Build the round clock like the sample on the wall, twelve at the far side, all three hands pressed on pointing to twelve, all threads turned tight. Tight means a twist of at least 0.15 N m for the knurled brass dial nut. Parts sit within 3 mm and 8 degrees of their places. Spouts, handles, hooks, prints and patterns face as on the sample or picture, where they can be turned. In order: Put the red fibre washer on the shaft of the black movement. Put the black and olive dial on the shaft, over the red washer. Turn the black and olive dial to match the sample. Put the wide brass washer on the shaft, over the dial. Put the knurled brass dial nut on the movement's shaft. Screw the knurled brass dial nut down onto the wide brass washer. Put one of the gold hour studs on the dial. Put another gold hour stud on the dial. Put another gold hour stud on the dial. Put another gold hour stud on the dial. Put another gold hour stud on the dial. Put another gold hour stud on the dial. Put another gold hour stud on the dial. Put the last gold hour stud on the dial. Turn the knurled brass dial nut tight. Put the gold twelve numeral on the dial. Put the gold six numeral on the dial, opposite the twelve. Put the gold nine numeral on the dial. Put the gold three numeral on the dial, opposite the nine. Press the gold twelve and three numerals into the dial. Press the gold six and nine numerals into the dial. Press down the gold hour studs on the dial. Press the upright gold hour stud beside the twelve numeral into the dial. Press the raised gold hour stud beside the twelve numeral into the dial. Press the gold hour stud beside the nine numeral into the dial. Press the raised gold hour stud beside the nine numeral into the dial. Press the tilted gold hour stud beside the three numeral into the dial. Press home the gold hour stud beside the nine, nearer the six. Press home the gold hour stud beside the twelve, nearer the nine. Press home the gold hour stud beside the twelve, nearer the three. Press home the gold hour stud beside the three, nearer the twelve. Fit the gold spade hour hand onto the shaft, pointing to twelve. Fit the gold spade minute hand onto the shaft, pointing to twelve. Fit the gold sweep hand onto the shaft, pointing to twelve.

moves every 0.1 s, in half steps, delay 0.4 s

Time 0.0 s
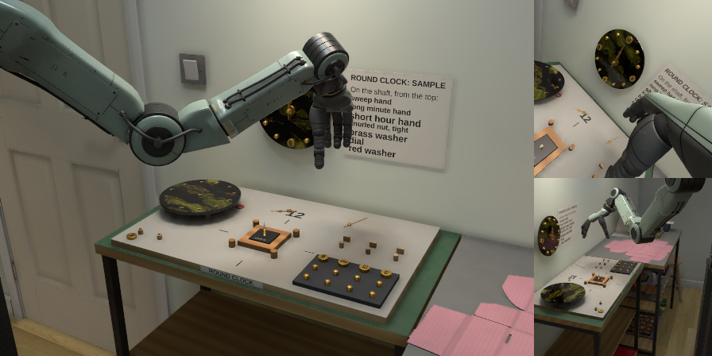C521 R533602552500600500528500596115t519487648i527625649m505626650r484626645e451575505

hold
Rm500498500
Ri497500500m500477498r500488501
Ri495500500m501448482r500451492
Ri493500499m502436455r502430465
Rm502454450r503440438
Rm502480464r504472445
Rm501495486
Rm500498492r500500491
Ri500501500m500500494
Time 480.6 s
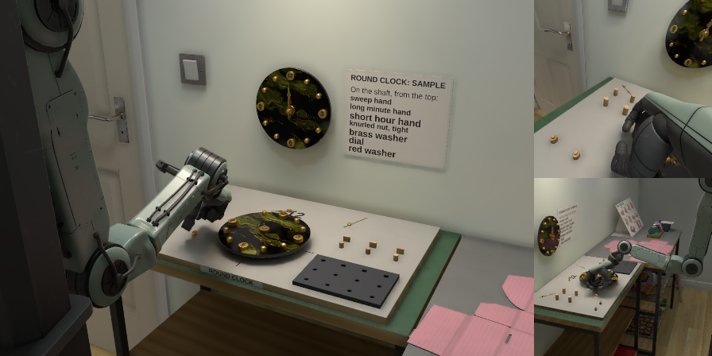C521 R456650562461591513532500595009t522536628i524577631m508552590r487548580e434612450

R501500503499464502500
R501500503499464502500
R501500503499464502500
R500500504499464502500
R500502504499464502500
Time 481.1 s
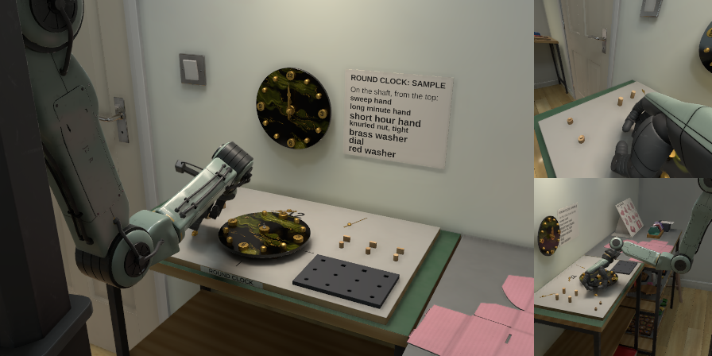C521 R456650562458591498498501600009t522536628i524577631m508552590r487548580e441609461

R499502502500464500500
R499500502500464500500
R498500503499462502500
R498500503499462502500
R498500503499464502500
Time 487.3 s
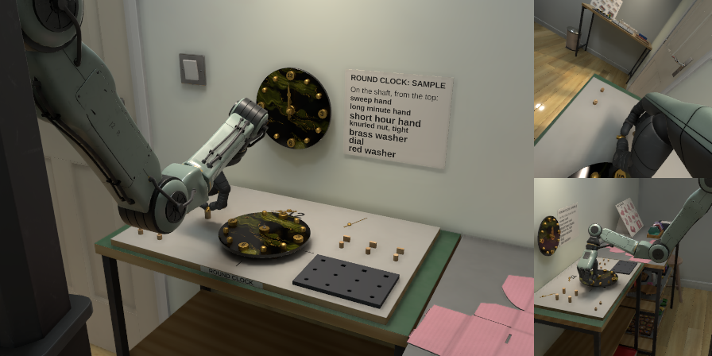C521 R467643566507600493425510565000t523541629i525567631m508554577r487551568e450601481

R519502504521510475500m500500499r500500499
R520502505523508476500i500496497
R520502505524508475500
R519502504522510474500
R518504506522510474500
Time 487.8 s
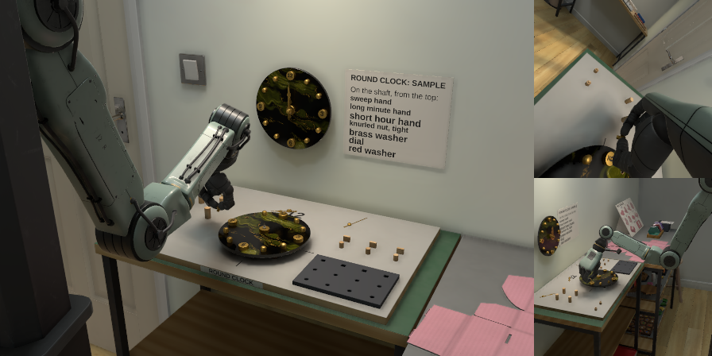C521 R473643569530595512433512574000t523541629i525567631m508554577r487552569e443607469

R519504507524510475500
R519504507524510475500
R519506507522510474500
R519508507522508474500
R520508505524508475500
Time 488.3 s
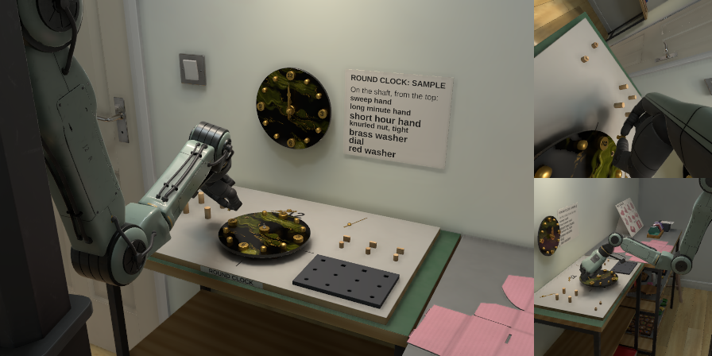C521 R480643571553580528443509582000t522542628i525567631m508554576r487551568e435611457

R520512505524510475500
R516518505520508477500
R511524504517506480500
R505522503513506486500
R499516502508502491500
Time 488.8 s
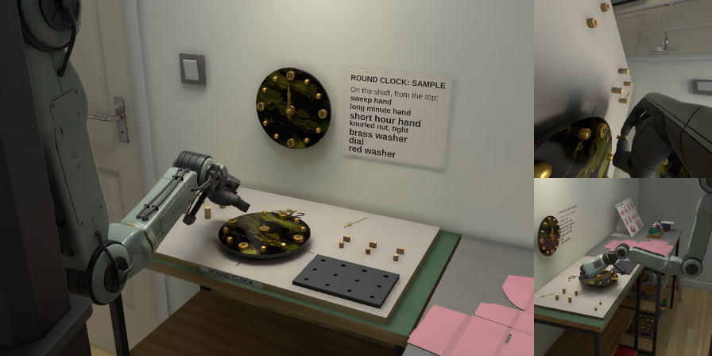C521 R487644573572558537453503588000t522542628i525567631m508554576r487551568e431612447

hold
R500502500501500498500t500502499i501496498m500500501
R500500500t500501500i501497499m500500503r500499502
Rm500499504r500499503
Rm500499504r500499504
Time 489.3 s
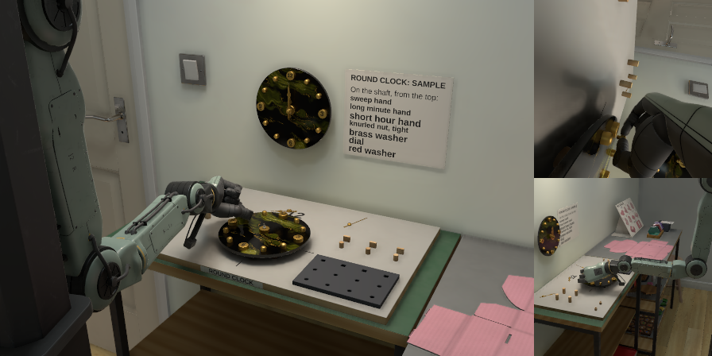C521 R488647574580545539456500590000t522542628i525567631m508554576r487551568e429612444

R500504500
R500506500
R500504500
R500504500
R500504500
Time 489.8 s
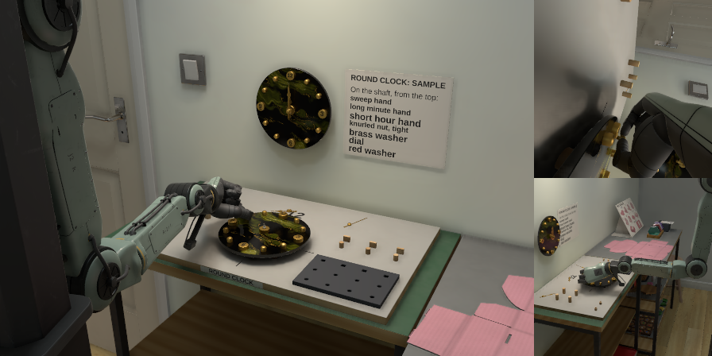C521 R488648574580545539456500590000t522541629i525567631m508553581r487550572e429612444

hold
R500502500
hold
hold
hold
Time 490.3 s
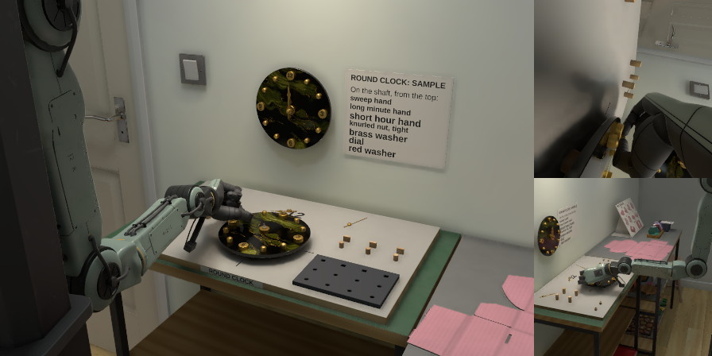C521 R488649574580545539456500590000t522541629i525567631m508553581r487550572e429612444

R501502498
hold
hold
R500502500
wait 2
Ri500498499m500500501
Rt500501500i500499500
Rt500499500i500501500m500500499
